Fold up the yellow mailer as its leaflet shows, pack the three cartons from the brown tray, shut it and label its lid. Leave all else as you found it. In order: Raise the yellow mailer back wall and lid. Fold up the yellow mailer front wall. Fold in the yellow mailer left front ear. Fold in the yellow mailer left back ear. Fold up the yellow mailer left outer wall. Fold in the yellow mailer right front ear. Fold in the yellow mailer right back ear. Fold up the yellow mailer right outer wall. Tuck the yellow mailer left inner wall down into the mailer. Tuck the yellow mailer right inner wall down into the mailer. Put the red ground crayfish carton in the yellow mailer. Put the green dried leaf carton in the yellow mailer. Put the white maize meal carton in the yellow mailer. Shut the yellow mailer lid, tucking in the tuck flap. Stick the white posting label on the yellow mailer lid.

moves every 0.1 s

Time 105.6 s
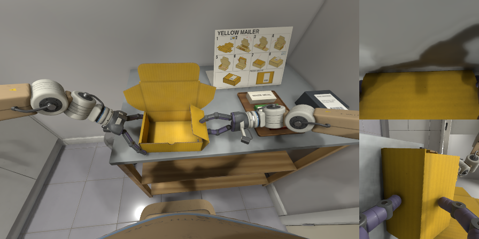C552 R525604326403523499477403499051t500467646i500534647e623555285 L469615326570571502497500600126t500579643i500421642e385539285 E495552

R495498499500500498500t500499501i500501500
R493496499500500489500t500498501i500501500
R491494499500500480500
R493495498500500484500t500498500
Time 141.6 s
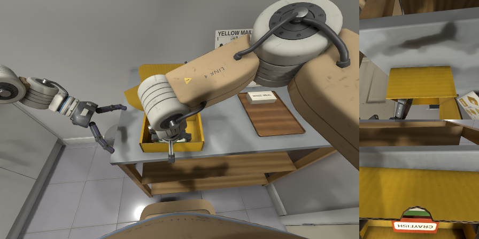C552 R495614318499594534400500498104t500438647i500558647e540522303 L448603325571571501499500600126t500593633i500407634e376532275 E495552

R502499499
R503499499
hold
hold
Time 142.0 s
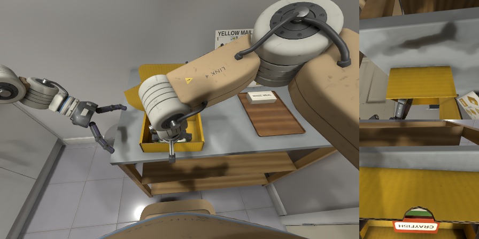C552 R495614318499594534400500498104t500438647i500558647e541522303 L448603325571571501499500600126t500593633i500407634e376532275 E495552

hold
Rt500504501i500493501
Rt500501500i500500501
Rt500498500i500502500
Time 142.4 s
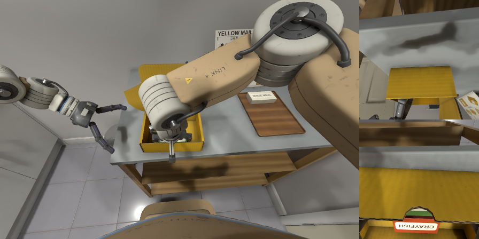C552 R495614318499594534400500498107t500437647i500560648e541522303 L448603325571571501499500600126t500593633i500407634e376532275 E495552

Rt500496500i500503500
Rt500490500i500510500
Rt500489499i500513499
Rt500493499
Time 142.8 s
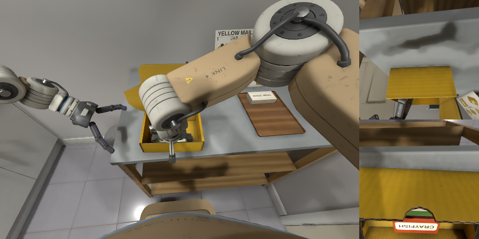C552 R495614318499594534400500498126t500426646i500572647e541522303 L448603325571571501499500600126t500593633i500407634e376532275 E495552

hold
hold
Rt500501500
R501497499
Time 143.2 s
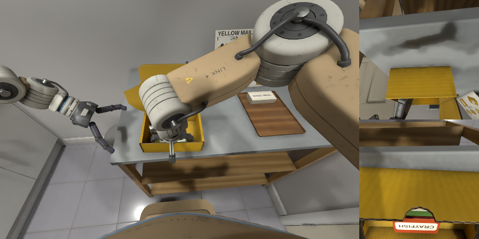C552 R495614318499594534400500498126t500425646i500574646e541522303 L448603325571571501499500600126t500593633i500407634e376532275 E495552

R501494499
R501485499e500488497
R501473499e502475494
R505459500e506461490
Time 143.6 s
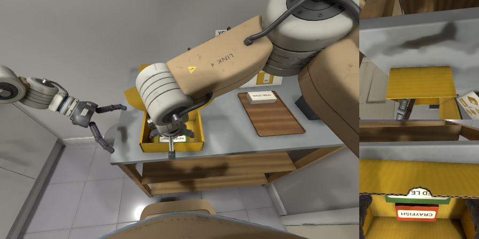C552 R495606318499594534400500498126t500426646i500574646e541516302 L448603325571571501499500600126t500593633i500407634e376532275 E495552

R511449499e514455488
R527454500e528457491
R549473501e544468498
R566489502e558481505
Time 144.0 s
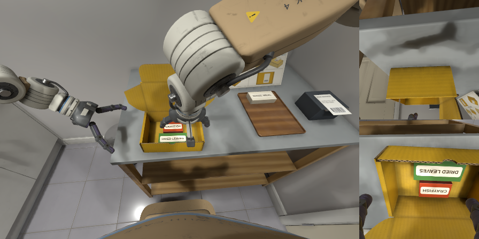C552 R510591319499594535400499498126t500426646i500574646e553498298 L448603325571571501499500600126t500593633i500407634e376531276 E495552

R574497501e565492506
R575499501e568498502
R576499501e573502496
R573500504e574508489
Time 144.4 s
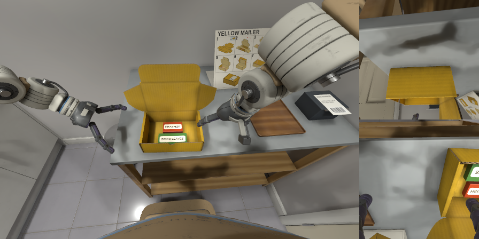C552 R541590319498594534400499498126t500426646i500574646e583496298 L447604325571571501499500600126t500593633i500407634e375532275 E495552

R570501509e573514483
R564502521500500499500e567523481
R557504538500499499500e554529484
R551506551500499499500
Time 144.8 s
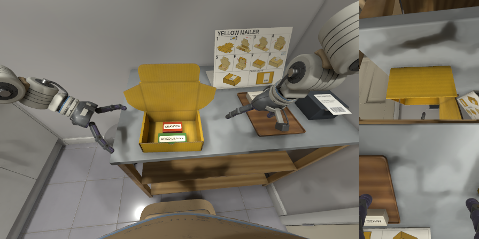C552 R566592331498594533400499496126t500426646i500574646e611505290 L447603325571571501499500600126t500593633i500407634e375532275 E495552

R547507557501499499500
R545506557501499499500
R545506558501498499500
R545505558
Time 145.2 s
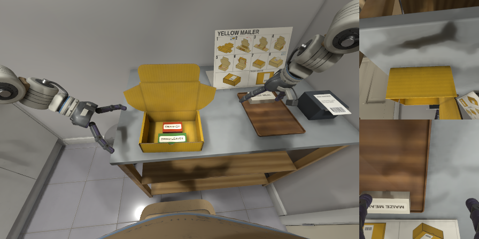C552 R583595352497594533400499494126t500426646i500574646e618513289 L447603325570571501499500600126t500593633i500407634e375532275 E495552

R546506560502499499500
R540504552502499499500
R531503541e475517523
R518501526502499499500e479515518
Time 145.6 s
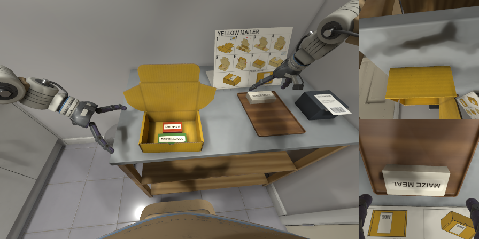C552 R601598375497594533400499492126t500426646i500574646e610519297 L447603325570571501499500600126t500593633i500407634e375532275 E495552

R507500511e488510510
hold
hold
hold
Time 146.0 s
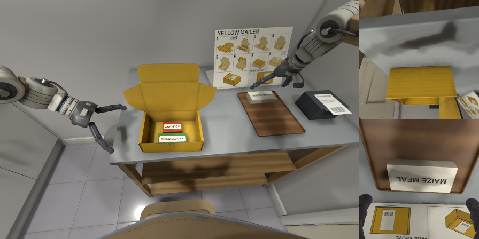C552 R602597377497594534400500492126t500426646i500574646e609521298 L447603325570571501499500600126t500593633i500407634e375531275 E495552

hold
R499499499500500500500
R498499499
R497499498
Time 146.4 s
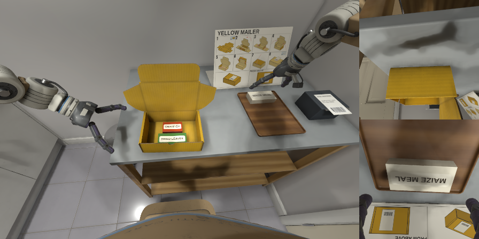C552 R602598377497594534400500492126t500426646i500574646e608521299 L447603325570571501499500600126t500593633i500407634e375531275 E495552

hold
hold
R500505498
R499512497
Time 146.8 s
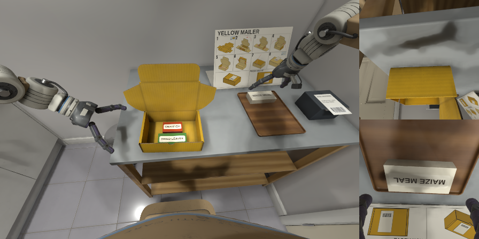C552 R601599377497594534400500492126t500426646i500574646e608521299 L447603325570571501499500600126t500593633i500407634e375531275 E495552

R499521496
R499526496
R499523497
R499517498
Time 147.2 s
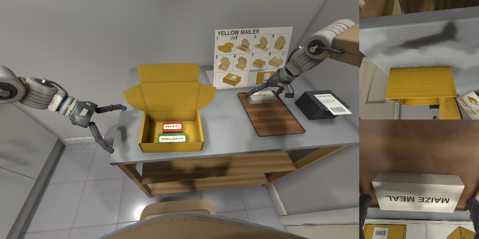C552 R601610376497594534400500492126t500426646i500574646e609527299 L447603325570571501499500600126t500593633i500407634e375531275 E495552

R500508498
hold
hold
hold
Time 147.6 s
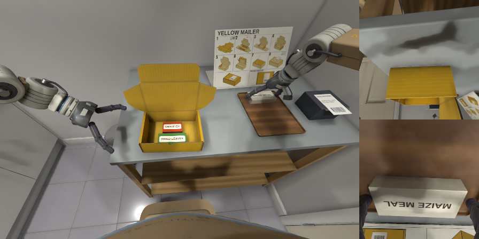C552 R601611376497594534400500492126t500426646i500574646e609528299 L447603325570571501499500600126t500593633i500407634e375531275 E495552

hold
hold
R501498498
hold
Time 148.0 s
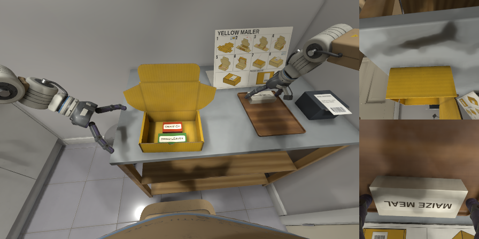C552 R601611376497594534400500492126t500426646i500574646e610528299 L447603325570571501499500600126t500593633i500407634e375531275 E495552

hold
hold
Rt500512500i500488500
Rt500513500
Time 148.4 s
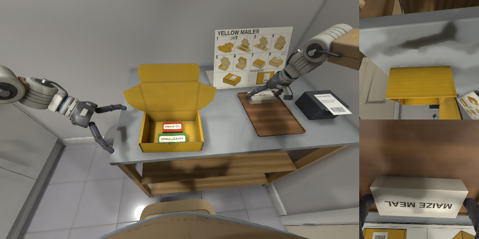C552 R601611376497594534400500492118t500433646i500567647e610528299 L447603325570571501499500600126t500593633i500407634e375531275 E495552

Rt500511500i500489500
Rt500498501i500498501
Rt500501502i500491503
Rt500506503i500486505
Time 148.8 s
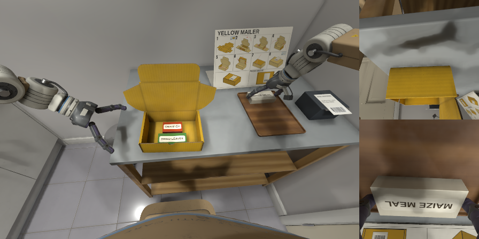C552 R601611376497594534400500492116t500432647i500565647e610528299 L447603325570571501499500600126t500593633i500407634e375531275 E495552

Rt500508502i500487503
Rt500511502i500486502
R500496499
R500490499
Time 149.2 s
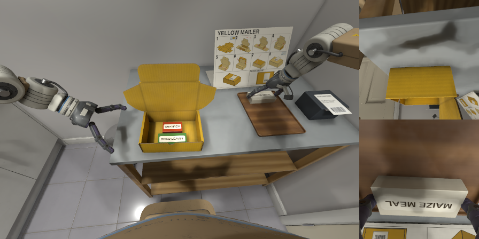C552 R601610376497594534400500492114t500434647i500565647e610528299 L447603325570571501499500600126t500593633i500407634e375531275 E495552

R499482499
R499475498
R500474498
R500476498
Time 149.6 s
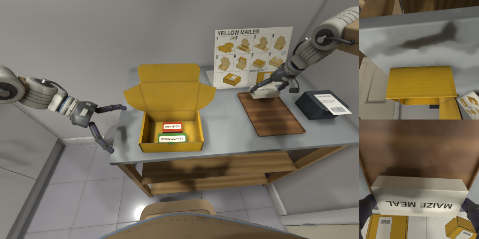C552 R601601376497594534400500492114t500434647i500565647e610524298 L447603325570571501499500600126t500593633i500407634e375531275 E495552

R499484499
R499492498
hold
hold
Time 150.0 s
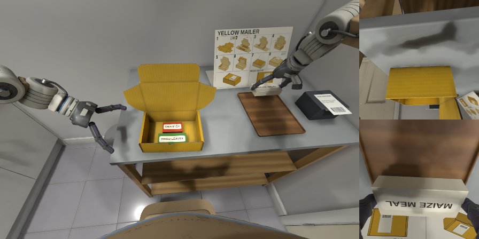C552 R601598376497594534400500492114t500434647i500565647e610521298 L447603325570571501499500600126t500593633i500407634e375531275 E495552

hold
R490496487500501500500 L499495500496495498500t500489508i500511507
R478493474e512491490 L499491502491490496500
R465488459500501500500 L498486504485484494500t500489508i500512508
